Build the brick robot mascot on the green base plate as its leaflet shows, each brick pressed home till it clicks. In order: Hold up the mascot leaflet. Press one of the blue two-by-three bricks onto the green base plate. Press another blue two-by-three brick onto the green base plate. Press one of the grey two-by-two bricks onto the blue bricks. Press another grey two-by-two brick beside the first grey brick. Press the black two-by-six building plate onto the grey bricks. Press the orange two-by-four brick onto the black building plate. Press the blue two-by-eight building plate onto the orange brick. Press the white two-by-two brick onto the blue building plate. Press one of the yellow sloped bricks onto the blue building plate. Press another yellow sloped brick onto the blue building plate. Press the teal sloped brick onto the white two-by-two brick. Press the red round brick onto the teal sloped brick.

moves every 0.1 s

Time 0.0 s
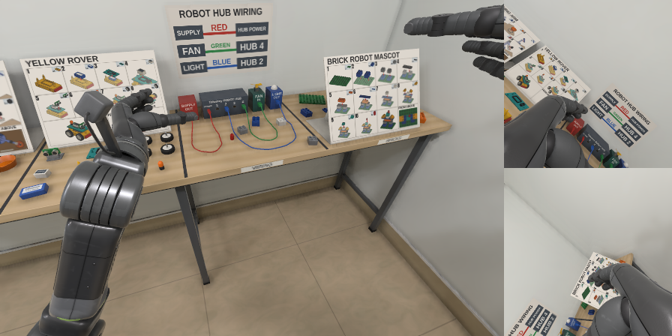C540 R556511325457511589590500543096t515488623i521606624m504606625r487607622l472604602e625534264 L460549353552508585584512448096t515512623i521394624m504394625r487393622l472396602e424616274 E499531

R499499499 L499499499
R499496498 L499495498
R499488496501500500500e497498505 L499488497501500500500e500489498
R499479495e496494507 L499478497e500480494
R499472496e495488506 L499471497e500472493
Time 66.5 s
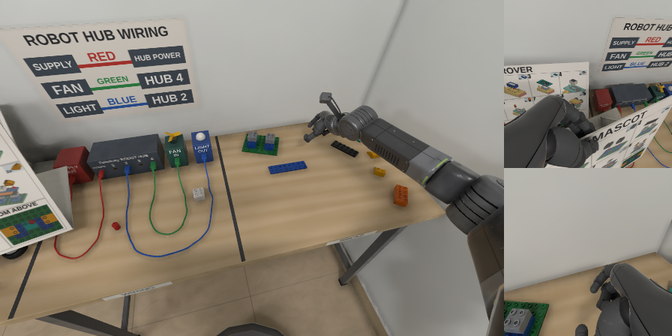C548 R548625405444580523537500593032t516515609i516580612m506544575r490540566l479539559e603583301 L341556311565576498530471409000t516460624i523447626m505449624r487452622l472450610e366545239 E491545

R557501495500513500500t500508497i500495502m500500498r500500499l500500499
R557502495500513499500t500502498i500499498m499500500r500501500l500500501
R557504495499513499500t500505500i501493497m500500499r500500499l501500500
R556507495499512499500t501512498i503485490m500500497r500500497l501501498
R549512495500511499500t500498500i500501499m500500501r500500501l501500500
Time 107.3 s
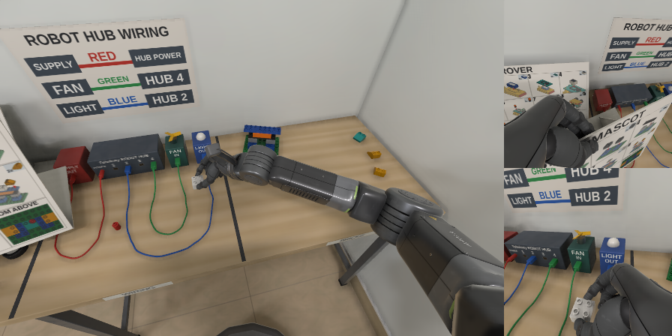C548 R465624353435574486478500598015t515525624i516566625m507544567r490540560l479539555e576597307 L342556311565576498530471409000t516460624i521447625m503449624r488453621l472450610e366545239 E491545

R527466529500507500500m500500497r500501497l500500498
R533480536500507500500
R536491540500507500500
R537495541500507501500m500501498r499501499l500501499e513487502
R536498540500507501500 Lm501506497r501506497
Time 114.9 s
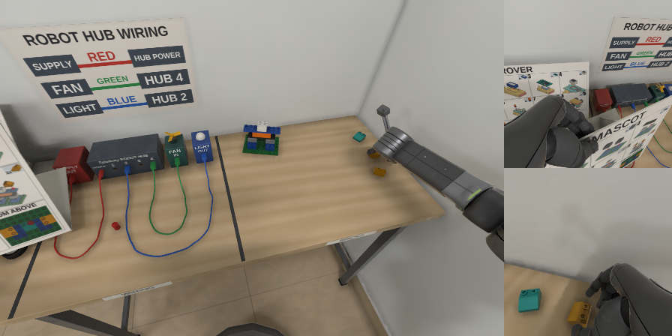C548 R610637394489584553598500520028t515517624i515577625m507544574r490540566l479539560e614586288 L341556311565576497530471409000t515460624i521447625m504449624r487452621l472450610e366545239 E491545

R499506506492500498500t500502500i500498500
R500504504493500499500t500508500i500492500
R500503503494500499500t500512500i500488500
R500501502496500499500i500488500
R500500500t500510500i501488500
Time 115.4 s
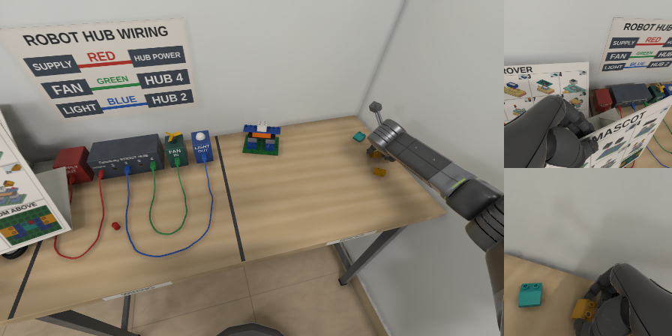C548 R610639396491589545598500520016t515525625i515568626m507544574r490540566l479539560e609586293 L341556311565576498530471409000t515460624i521447625m504449624r487452621l472450610e365545239 E491545

Rt500502499i501496499l500500499
Rt501508497i502490496m500500498r500500497l500500498
Rt501515495i502484494m500500497l501500497
Rt501517495
R501498499t501517496i502484496m500500497r500500497l501501497
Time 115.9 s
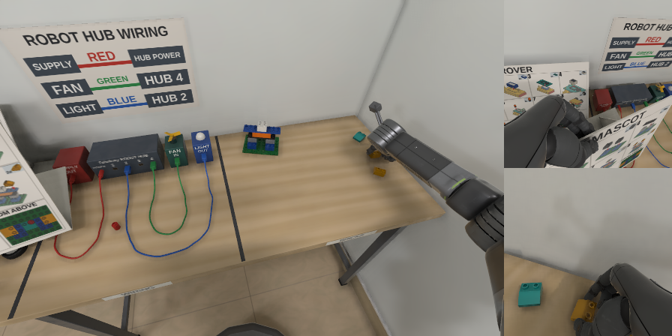C548 R610639396491589544598500520015t515525624i515566625m507544571r491540563l479539557e609586293 L341556311565576497530471409000t515460624i521447625m504449624r487452621l472450610e365545239 E491545

R501488499m500500497
R501476499500499500500m500500497r499500497l500500497
R500460500500494500500m500500497r499500497l500500498
R497451500500489500500
R492446501500486500500m500500497r500501497l500501498
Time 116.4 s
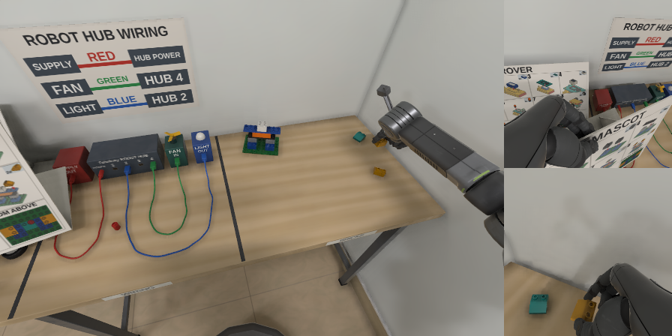C548 R609623396487589543596499529015t515526624i515567625m507544567r490540559l479540554e613581292 L341556311565576498530471409000t515460624i521447625m504449624r487452621l472450610e365545239 E491545

R484447502500485501500e510479498
R471455504500484501500m500500497r500501498l500501498
R460467505500484500500 Lt501462478r502505498
R450482507500484500500
R446492507500484500500m500501499r500501499l500501499
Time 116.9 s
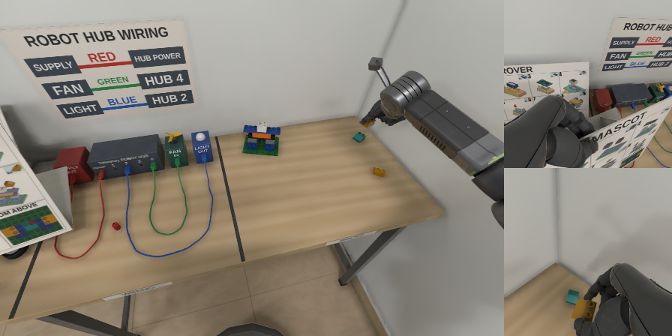C548 R590606399476589538584500554015t515526624i515567625m507544564r490541557l478541552e613576294 L341556311565576497530471409000t515460624i521447625m504449624r488451622l472450610e365545240 E491545

R444498507500484501500
R444499507500485501500e483503515
R445499507500485500500r500502499e481502517
R445499507500485500500e479502517
R445499507500484501500
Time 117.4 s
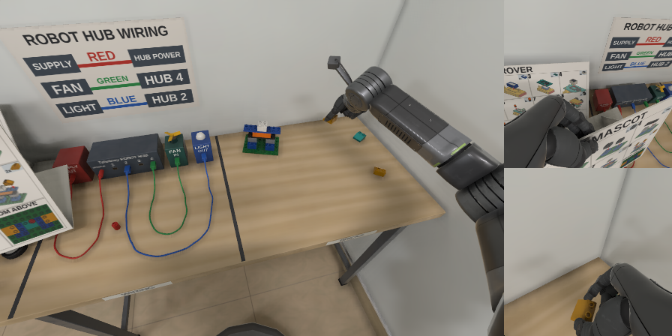C548 R561606402467589530567500574016t515526624i515567625m507545563r490543556l478542551e604577302 L341556311565576497530471409000t515460624i521447625m504449624r488451622l472450610e366545239 E491545

R444499508501484501500
R445499507501484500500
R445499507500485500500
R445499507500485500500e469498517
R444499508500485500500e466496517
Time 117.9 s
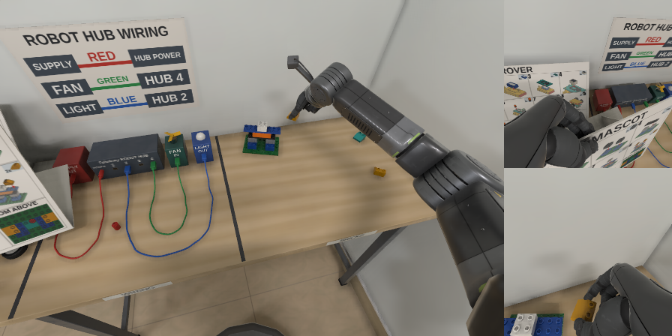C548 R532606406460589520545500590016t515526624i515567625m507545563r490543556l478542551e590578311 L341556311565576497530471409000t515460624i521447625m504449624r488451622l472450610e366545239 E491545

R445499507501485500500e465496516
R445499507501484501500
R446502507500484501500
R448507507500485500500
R459516505501487500500
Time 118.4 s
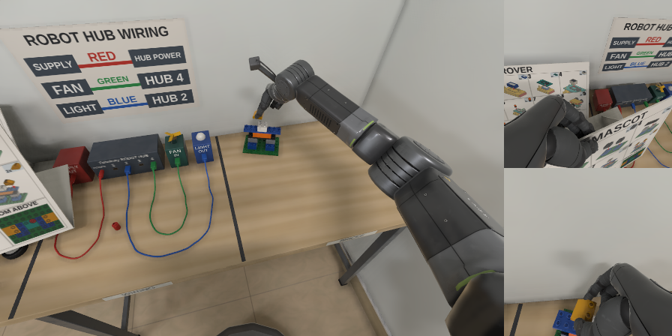C548 R507608409456589509521501598016t515526624i515567625m507545563r490543556l478542551e571577318 L341556311565576497530471409000t515460624i521447625m504449624r488451622l472450610e366545239 E491545

R473522503501490500500
R489524501500494501500
R497520500 Lt503462478m501507497
R502512499
R502504499501501500500
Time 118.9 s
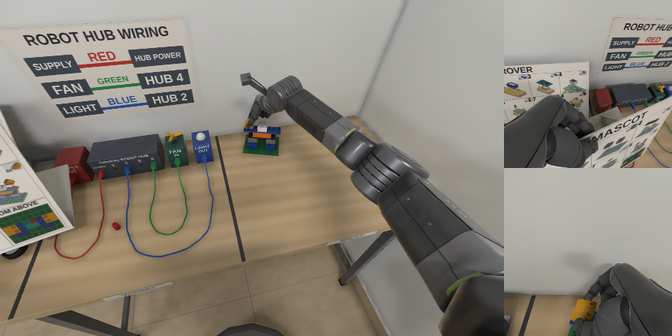C548 R499618410455589505511500599016t515526624i515567625m507545563r490543556l478542551e564580318 L341556311565576498530471409000t515460624i521447625m504449625r488451622l472450610e366545239 E491545

hold
hold
hold
R501500499500499500500
R501501498500498501500
